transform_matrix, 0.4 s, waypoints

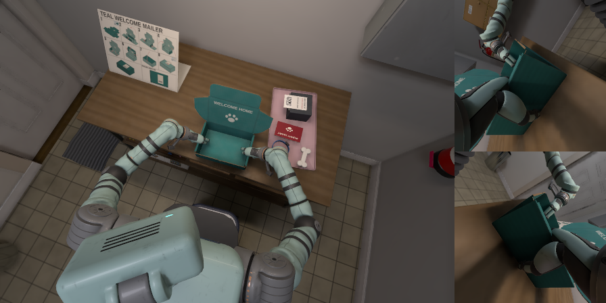R 485 -119 817, 29 14 -95, 1 99 14, 11, tips 13 25 105, 18 48 103, 4 49 101. L 486 116 817, 30 -12 -95, 0 99 -13, 10, tips 11 -28 103, 17 -50 104, 4 -50 104. Base. Camera 140 -92 1797, 31 7 -95, 26 -97 1
right matrix: -0.956 0.010 0.295 0.485 0.052 0.989 0.135 -0.119 -0.290 0.145 -0.946 0.817; gripper: 0.011; thumb: 0.013 0.025 0.105; index: 0.018 0.048 0.103; middle: 0.004 0.049 0.101
left matrix: -0.955 -0.001 0.296 0.486 -0.039 0.991 -0.124 0.116 -0.293 -0.130 -0.947 0.817; gripper: 0.010; thumb: 0.011 -0.028 0.103; index: 0.017 -0.050 0.104; middle: 0.004 -0.050 0.104
base: 0.000 0.000 0.000

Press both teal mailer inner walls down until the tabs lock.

right matrix: -0.951 -0.003 0.309 0.486 0.045 0.988 0.148 -0.119 -0.306 0.155 -0.939 0.805; gripper: 0.012; thumb: 0.015 0.025 0.104; index: 0.018 0.049 0.103
left matrix: -0.951 0.009 0.308 0.488 -0.035 0.990 -0.138 0.118 -0.306 -0.142 -0.941 0.803; thumb: 0.014 -0.029 0.103; index: 0.017 -0.051 0.104; middle: 0.005 -0.052 0.104
